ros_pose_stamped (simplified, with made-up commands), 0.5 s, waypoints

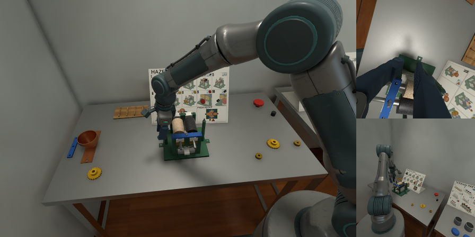R 478 440 154, 12 15 -98, 99 7 13, 29. Base. Camera -75 416 713, 74 -7 -67, -11 -99 -2
pose: {position: {x: 0.4783, y: 0.4399, z: 0.1539}, orientation: {x: -0.673, y: -0.733, z: -0.097, w: 0.007}}
gripper: {position: 0.0288}
base: {forward: 0.0000, left: 0.0000, turn_left: 0.000}

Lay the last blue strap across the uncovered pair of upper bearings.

pose: {position: {x: 0.4906, y: 0.5120, z: 0.1068}, orientation: {x: -0.644, y: -0.753, z: -0.112, w: 0.069}}
base: {forward: 0.0000, left: -0.0002, turn_left: 0.000}
